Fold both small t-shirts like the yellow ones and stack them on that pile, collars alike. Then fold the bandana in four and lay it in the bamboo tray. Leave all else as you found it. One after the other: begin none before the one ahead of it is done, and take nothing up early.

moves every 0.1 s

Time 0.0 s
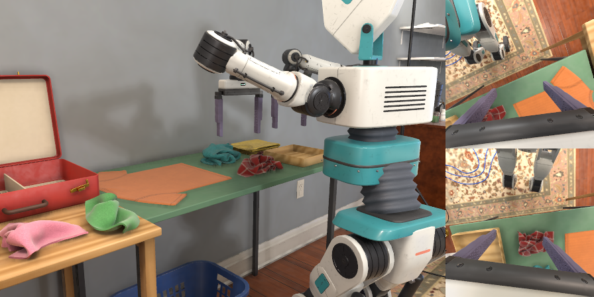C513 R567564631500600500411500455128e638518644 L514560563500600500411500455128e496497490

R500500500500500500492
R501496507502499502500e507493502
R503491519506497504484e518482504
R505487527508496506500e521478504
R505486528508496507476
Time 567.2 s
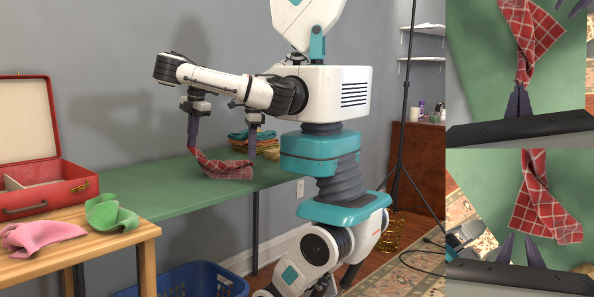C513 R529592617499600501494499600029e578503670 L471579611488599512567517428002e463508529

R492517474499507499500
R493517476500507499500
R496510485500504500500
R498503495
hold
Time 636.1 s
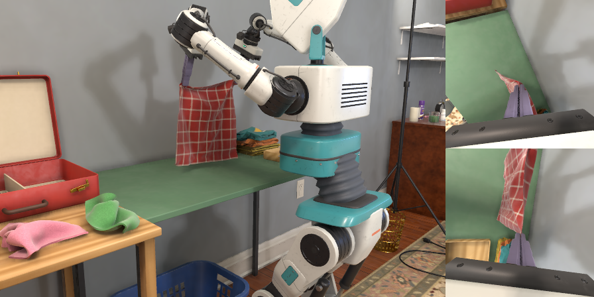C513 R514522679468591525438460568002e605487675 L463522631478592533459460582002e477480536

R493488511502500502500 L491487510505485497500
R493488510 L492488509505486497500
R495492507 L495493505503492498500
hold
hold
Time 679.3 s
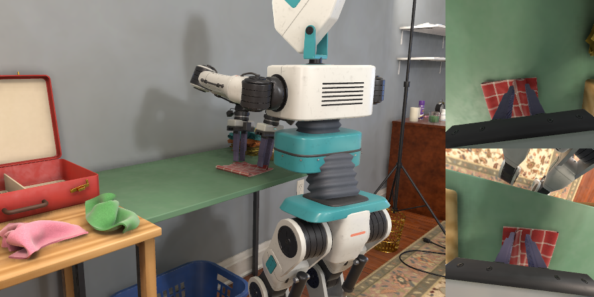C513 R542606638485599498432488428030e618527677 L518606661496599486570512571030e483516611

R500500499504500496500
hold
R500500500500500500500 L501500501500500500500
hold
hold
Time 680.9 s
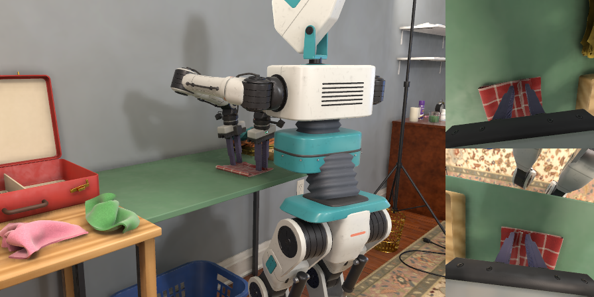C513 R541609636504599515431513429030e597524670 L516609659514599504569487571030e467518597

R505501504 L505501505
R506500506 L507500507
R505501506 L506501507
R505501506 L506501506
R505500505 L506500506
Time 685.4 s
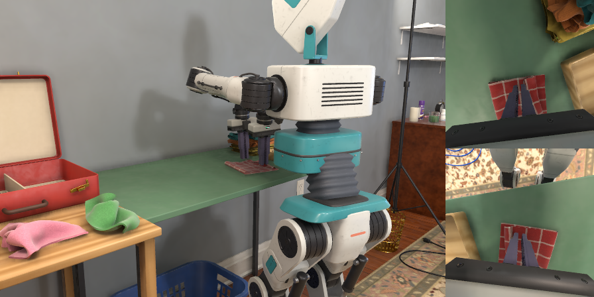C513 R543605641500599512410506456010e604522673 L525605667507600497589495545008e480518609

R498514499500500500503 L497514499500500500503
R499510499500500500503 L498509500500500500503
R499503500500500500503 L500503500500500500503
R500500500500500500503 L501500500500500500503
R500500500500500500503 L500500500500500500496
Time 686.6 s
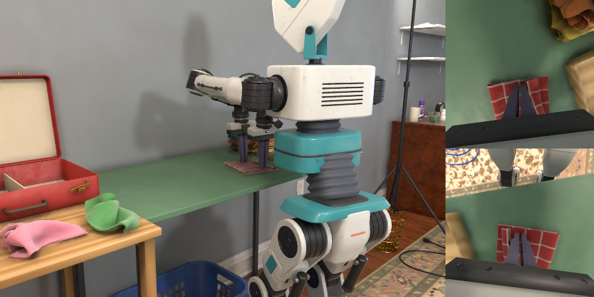C513 R542609640500599512410505456005e603524673 L524609667507600497589495545005e479520609

R500502500 L500503499
R500503500 L500504499
R500503501 L500503500
R500503501 L500502500
R500503500 L501502500
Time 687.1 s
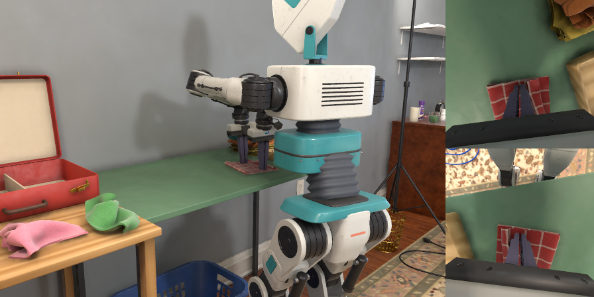C513 R542610640500599512410505456005e603525673 L524610667507600497589495545005e479521609

R500503500 L501502500
R500503500 L500502500
hold
L500502500
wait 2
R501503501500500500506 L500502500500500500507
hold
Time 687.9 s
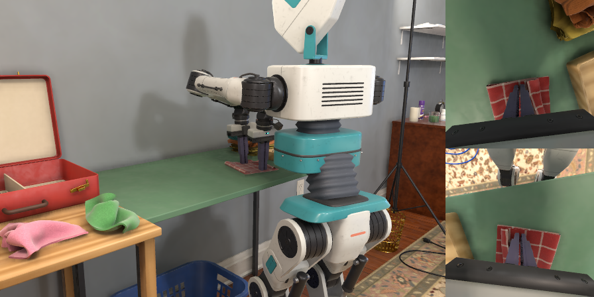C513 R542610640500599512410505456005e603525673 L524610667506600498589495545005e480521609

R500502500
L500503500
hold
hold
R501502501500500499505 L500503500499500500506
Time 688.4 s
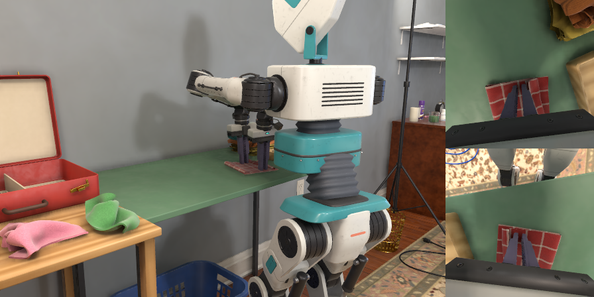C513 R542610640500599512410505456011e603525673 L524610667506600498589495545012e480521609

R502503501 L501503501
R502503501500500500505 L502503501500500499506
R503502502 L503503501
R503502502500500500505 L503503501500500500506
R504502502 L504503501
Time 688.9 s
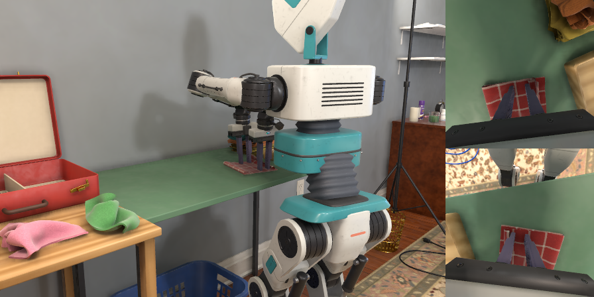C513 R543610641500599511410505456025e604525673 L525610667506600498589495545029e481521610

R503503502500500499504 L504503501499500500506
R503503502 L504502502
R503503502500500499505 L503503501500500499505
R504503502 L504503501
R503503502500500500505 L503503501500500499506
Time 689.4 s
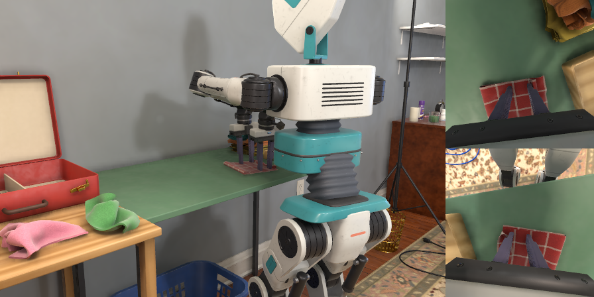C513 R545610642500599511410505456039e606525674 L527610668506600498589496545047e482521611

R504503502 L504503502
R504503502501500499505 L504503501500500499506
R504503502 L504503501
R503503502500500499504 L503503501500501499506
R504503502 L504503501
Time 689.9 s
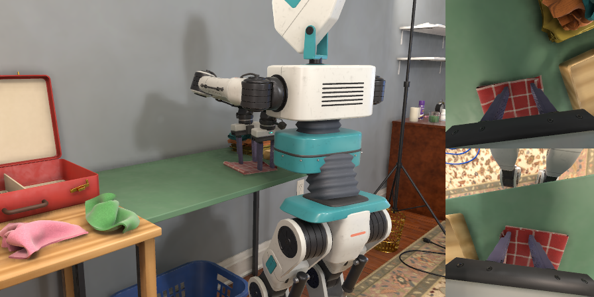C513 R546610642499599511410504456049e607524674 L529610669506600498589496545059e483521612

R504503502500500499505 L504503501499500499505
R504503502 L504503502
R504503502500500499505 L504503502500500499506
R504503502 L505503502
R504503502501500499504 L504503501500500499506
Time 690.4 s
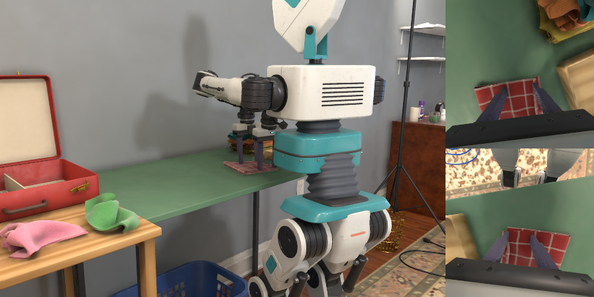C513 R547610643499599511410504456059e609524675 L530610670506600497589496545070e485522613

R504503502 L504503501
R504503502 L504503501
R505503502 L505503501500500499497
R504503502 L504503501
L502503501500500499509
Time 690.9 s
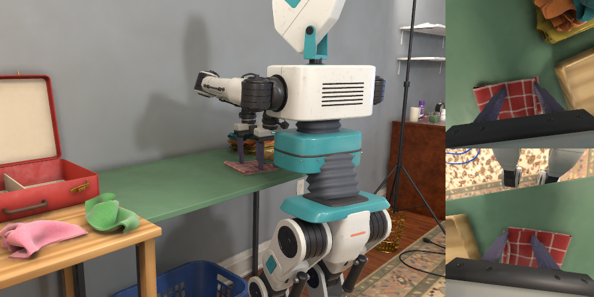C513 R548610643499599511410504456063e610524675 L532610671505600497589497545076e486522614

hold
L502503500
hold
hold
hold
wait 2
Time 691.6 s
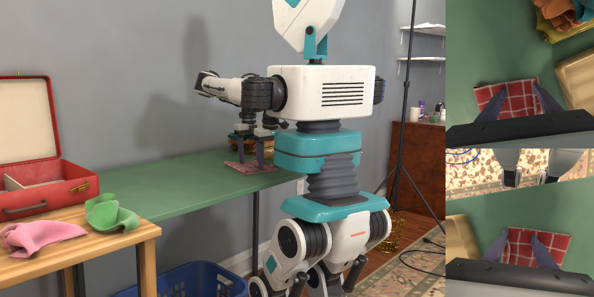C513 R548610644499599511410504456063e610524675 L532610671505600497589497545076e487522614

R502499501499500500497 L501499500500500500497
R502496501498500501500 L502496500499501501500
R501494501498500501500 L501494500499501502497
R500494500498500502494 L500494499499500502490
R497496499 L499496499499500501492
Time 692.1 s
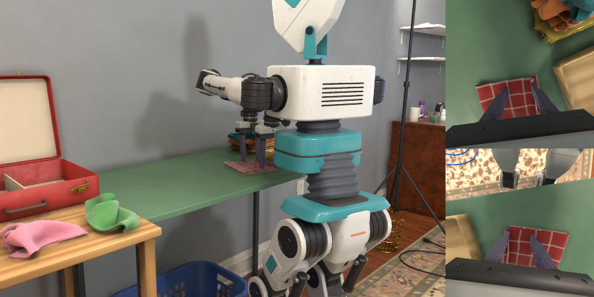C513 R549608644497600508410501456057e613524676 L532608670503600496590499544063e488520615

R495498498499500500496 L498498499499500500494
R493499497 L497499499500500500500
R493500496500500500495 L497500499500500500485
R494500497 L498500499
R495500498 L498500499
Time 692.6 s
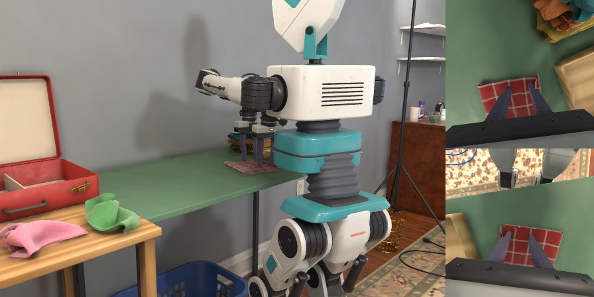C513 R545607642497600508410500456048e610524676 L531607670503600495590500544048e487520614

R497502499 L499501499
R499503500 L499503500
R500505500 L500506500
R500507500 L500507500
R500505500 L500505500
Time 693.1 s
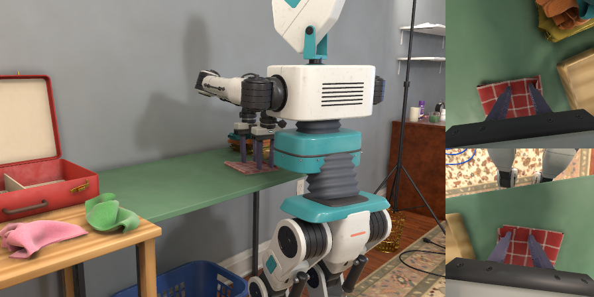C513 R545610642497600507410500456048e609525675 L530610670503600495590500544048e487521614

hold
R500500500
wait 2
R500501500 L500501500
R500503500 L500502500
R500504500 L500503500
R500503500
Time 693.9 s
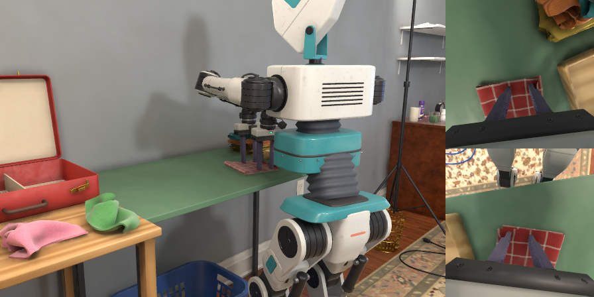C513 R545610642496600508410500456048e609526675 L530610670503600495590500544048e487521614

R500504500 L500502500
L500503500
hold
R500503500 L500503499
hold
L500504500
hold
hold
L500503499
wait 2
R500503500500500500494 L500503500500500500494
L500504500
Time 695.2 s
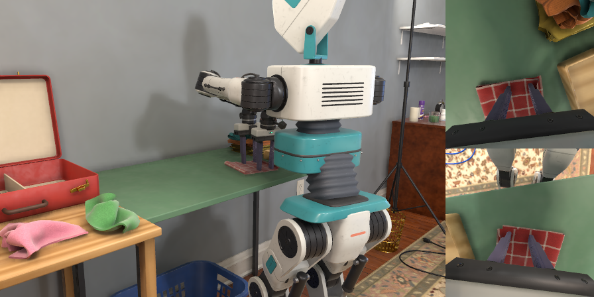C513 R545610642496600508410500456048e609526675 L531610670502600496590500544048e487521614

R500503500500500500494 L500504500499500500494
hold
hold
hold
R500504501500500500494 L500504499500500500494
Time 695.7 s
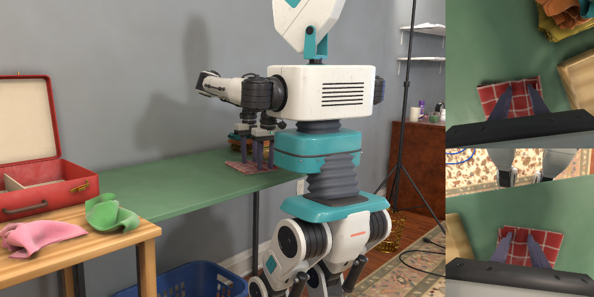C513 R545610642496600508410500456042e609526675 L531610670502600495590500545042e488522614

hold
R500503500
hold
L499504499
hold
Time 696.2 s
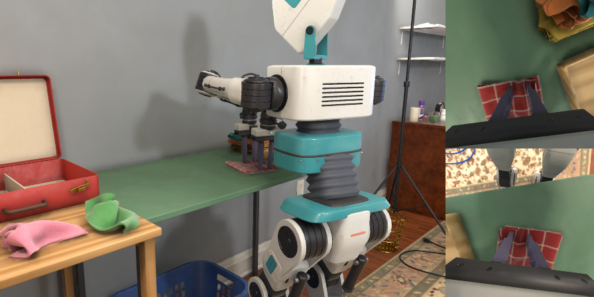C513 R545610642496600508410500456036e609526675 L531610670502600496590500545036e487521614

R501503501500500500494 L499504499499500500494
hold
hold
R500504500
R500504500500500499495 L500505499499500500494
hold
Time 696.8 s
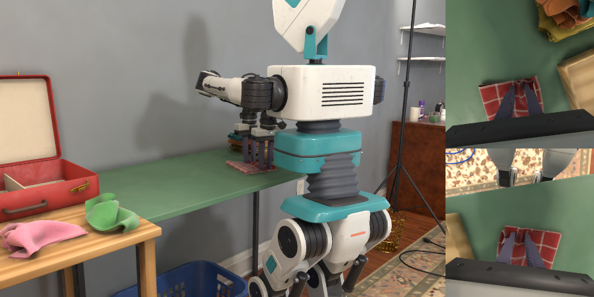C513 R544610642496600508410500456027e609526675 L531610670502600495589500545026e488521614

R501503501
hold
R501503500500500500493 L499504499500501499494
hold
R501504500 L499505500499500500500
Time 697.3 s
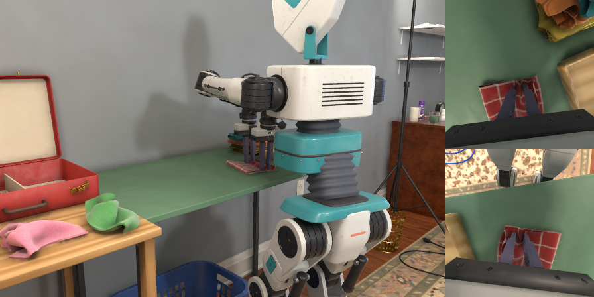C513 R545610642496600508410500456020e609526675 L531610670503600496590499544020e487521614

L500504500
R501504500499499500495 L500504499499500500494
hold
R501503500500500499500
hold
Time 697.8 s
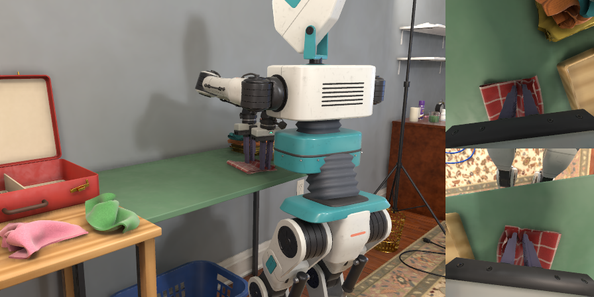C513 R545610642496600507410500455016e609526675 L531610670502600495590500544015e487522614

R500504500500500500494 L499505499500500500494
hold
hold
L500504500
R501504500500500499496 L500504500499500500497
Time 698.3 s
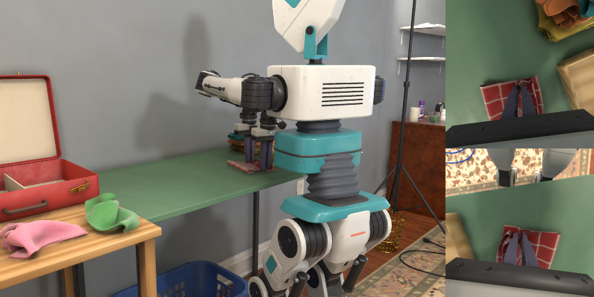C513 R544610642496600507410500455005e609526675 L531610670502600496590500544004e487521614

hold
R502504501500500499503 L499504499499500500503
hold
R502504500500500500495 L499505499500500500495
hold
L499504500
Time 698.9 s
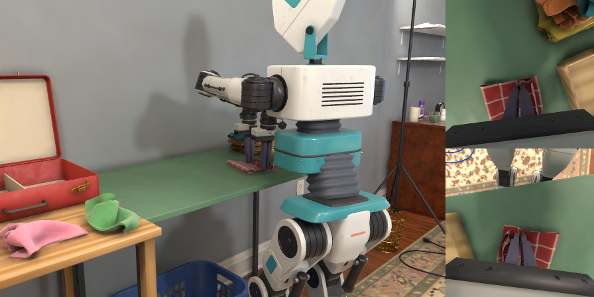C513 R544610642496600508410499456006e610526675 L531610670502600496590500544004e487521614

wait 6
L500505500
hold
hold
R502504500500500499514 L499505499499500500514
R502504500500500499506 L499504499499500500506
hold
hold
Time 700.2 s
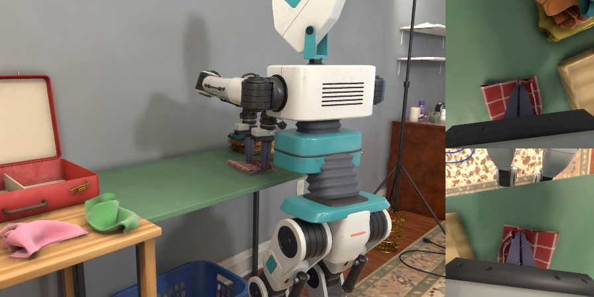C513 R544610642496600508410500456003e609526675 L531610670502600495590500545003e487521614

hold
hold
R501504500499500499506 L500504500500500499506
hold
hold
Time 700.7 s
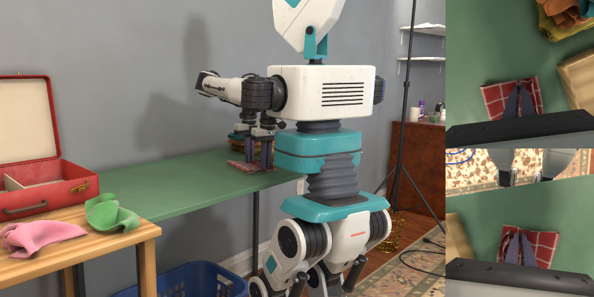C513 R545610642496600507410500456007e610526675 L531610670503600496590499545007e487521614

R501503500
hold
R500504500 L499504499
R500504500500500500506 L499504499499500500506
hold
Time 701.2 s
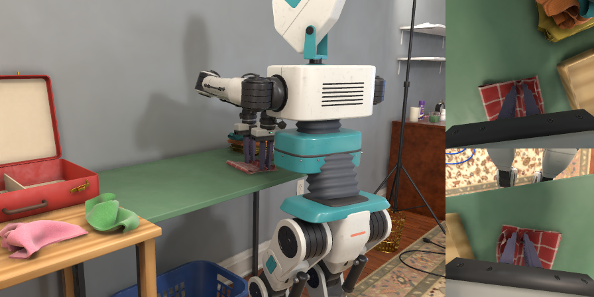C513 R545610642496600507410500456018e610526675 L531610670503600496590499545018e487522614

R501504500500500500505 L499503499499500500506
hold
R501503500500500499506 L499504500500500500505
hold
R500504500500499500506 L499504499499500500506
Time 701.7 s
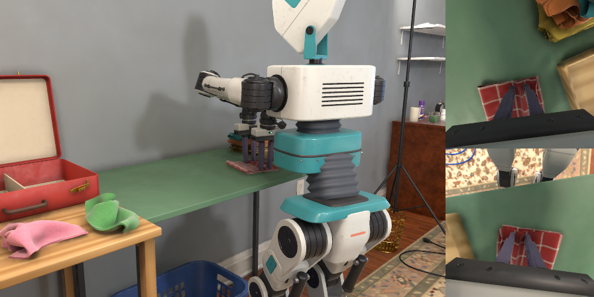C513 R545610642497600507410500456034e609526675 L531610670503600496590499545034e487521614

hold
R500504500500500500506 L499503499499500500506
hold
R501504500500500499506 L499504500500500500506
R501503500
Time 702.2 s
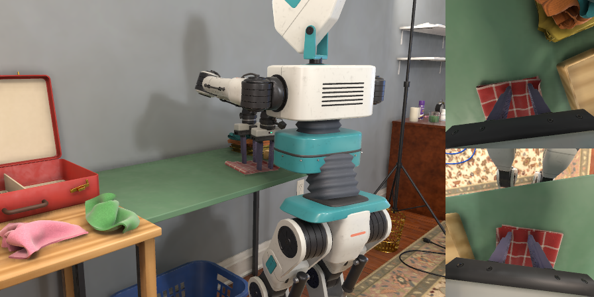C513 R545610642497600507410500456044e609526675 L531610670503600496590500545044e487522614

R501503500500500500506 L499504499499500500506
L499503499
R500504500
hold
L499504499
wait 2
R498496498500500500497 L496497498500500500497
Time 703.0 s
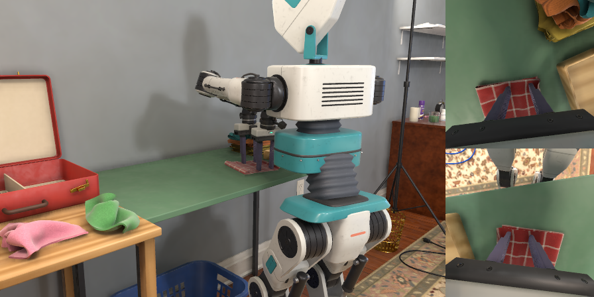C513 R545610642496600507410500456049e609526675 L531610670503600495590500545050e487522614

R495490497501500499500 L494490497500500499500
R493487496 L493487497501500498500
R493489495501500499500 L493489496
R491493494 L491493495
R489496494 L489496495
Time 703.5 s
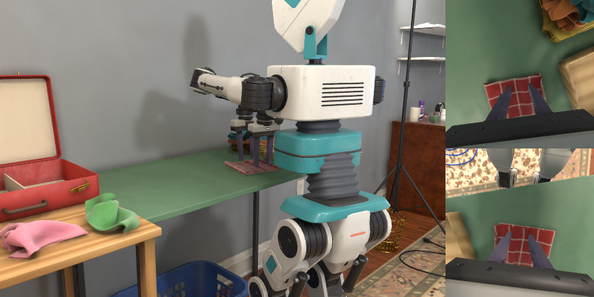C513 R541605640498600509410502456046e605523673 L527605668504600496590498544047e482518611

R488498493 L487498494
R487499493500500500497 L486499493500500500496
R486499493 L486499493
R485499492 L486499493500500500495
R485499492 L485499492
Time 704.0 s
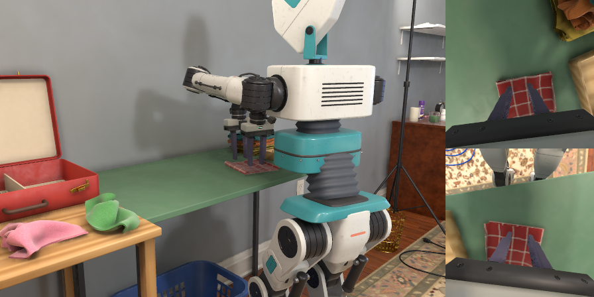C513 R534604636498600509410502456043e597523670 L519604664504600497590498545042e476517606

R485499492500500501496 L485499492
R485499492 L485500493
R486500493500500500500 L485500493499500500497
R486502493 L485501493
R486503492 L485503493
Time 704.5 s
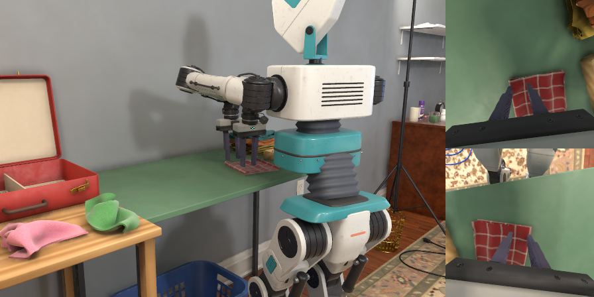C513 R526604632498600509410502456039e590524665 L511604660505600496590498545039e470517601

R488504493 L488505493
R491507495 L491507495
R495512497 L495512498
R498515499 L498515499500500500500
R499510500 L500510499
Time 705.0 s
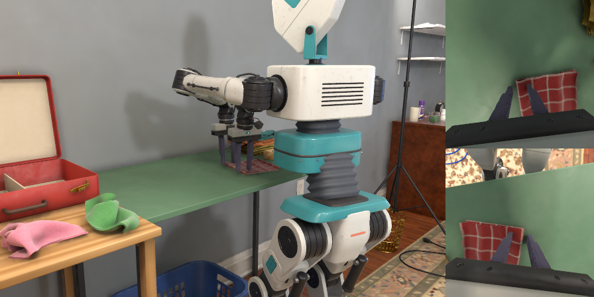C513 R521609629498600509410502456039e585527662 L507609658505600496590498544039e468520598

L500503500
hold
hold
R500500501
R500502501 L500501500
R500503501 L500503500
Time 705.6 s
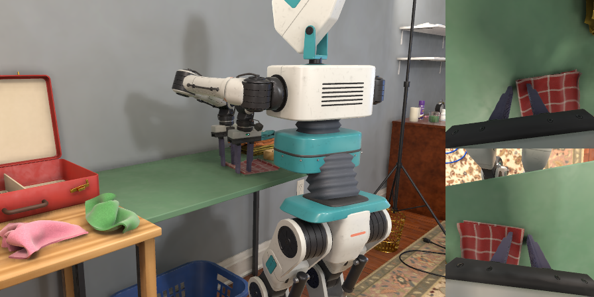C513 R521610629498600509410502456039e585528662 L507610658505600496590498544039e468520598

R500504500 L500503500
R500504500 L500503500
L500504500
hold
hold
L500504500
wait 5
R501503501500500500494 L500503500499500500495
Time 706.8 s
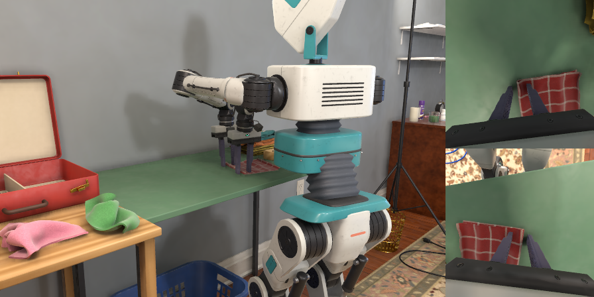C513 R521611629498600509410502456040e585528662 L507611658505600497590497544039e468520598

R502503501 L501503500
R503503501500500501489 L502503501500500500490
R502503501 L503503501
R502503501499500500494 L503503501499500500485
R503504502 L502504500
